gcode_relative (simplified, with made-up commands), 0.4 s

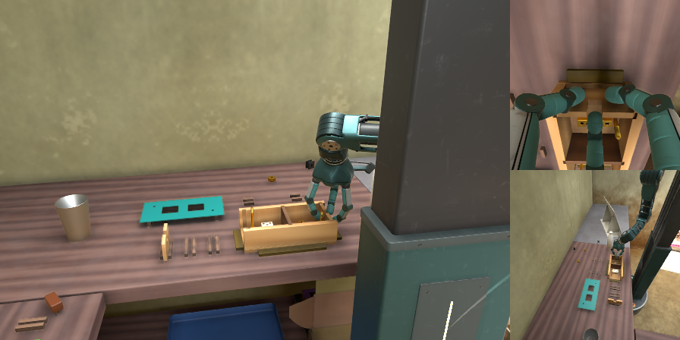R 195 84 53, 2 6 -100, -88 48 1, 28, tips 0 -22 152, 19 11 152, -19 11 152. Base. Camera -621 358 534, 91 -11 -39, -13 -99 -3

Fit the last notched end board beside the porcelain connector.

G91 G1 X5.9 Y22.3 Z53.0 A6.7 B-6.0 C3.4 S29.0
